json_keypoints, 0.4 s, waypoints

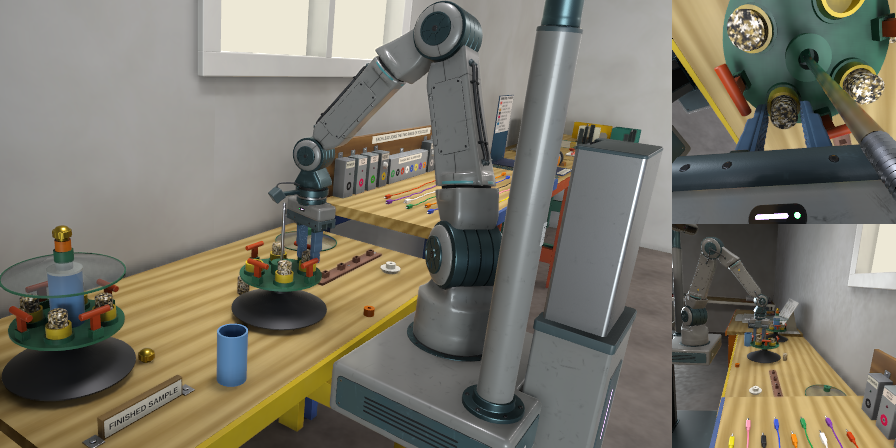R 427 -30 138, 0 -1 -100, 98 -21 0, 35. Base. Camera -296 884 570, 56 -78 -29, -80 -60 7
{"arm": {"points": [426.9, -28.8, 258.4, 400.2, -23.9, 138.3, 453.8, -35.5, 138.4]}, "base": [0.0, 0.0, 0.000]}

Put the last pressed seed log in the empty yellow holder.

{"arm": {"points": [433.1, -31.5, 302.6, 406.6, -25.7, 182.6, 459.8, -39.2, 182.7]}, "base": [0.1, 0.0, 0.000]}
